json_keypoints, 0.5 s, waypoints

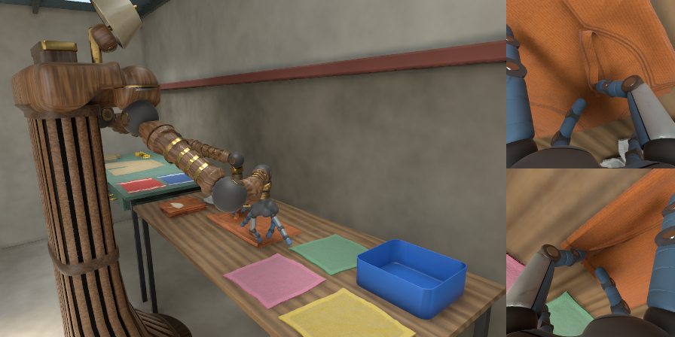R 526 -379 34, 0 0 -100, 100 5 0, 32, tips 0 -26 179, 144 0 160, 0 26 178, -146 0 157. L 647 -39 33, 0 0 -100, -100 9 0, 33, tips 0 27 179, 143 0 160, 0 -26 178, -141 0 162. Base. Camera -379 -1419 649, 62 75 -22, 77 -64 -4
{"right": {"points": [526.7, -379.2, 154.0, 500.4, -380.0, 34.1, 552.2, -377.4, 33.9], "thumb": [0.0, -25.8, 178.8], "index": [143.5, 0.0, 159.8], "middle": [0.0, 25.7, 178.4], "ring": [-146.2, 0.0, 157.4]}, "left": {"points": [647.3, -39.1, 153.2, 620.7, -36.8, 33.2, 673.7, -41.6, 33.2], "thumb": [0.0, 26.8, 178.6], "index": [143.0, 0.0, 160.3], "middle": [0.0, -26.1, 178.5], "ring": [-141.5, 0.0, 161.6]}, "base": [0.0, 0.0, 0.000]}

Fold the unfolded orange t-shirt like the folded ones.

{"right": {"points": [531.5, -379.7, 154.2, 498.5, -380.9, 34.2, 563.8, -377.6, 34.1], "thumb": [0.0, -31.8, 178.8], "index": [146.4, 0.0, 157.9], "middle": [0.0, 32.7, 178.5], "ring": [-146.4, 0.0, 157.7]}, "left": {"points": [653.1, -39.6, 153.5, 620.6, -36.9, 33.6, 685.2, -41.8, 33.5], "thumb": [0.0, 32.7, 178.6], "index": [145.6, 0.0, 157.9], "middle": [0.0, -32.1, 178.5], "ring": [-147.4, 0.0, 156.8]}}
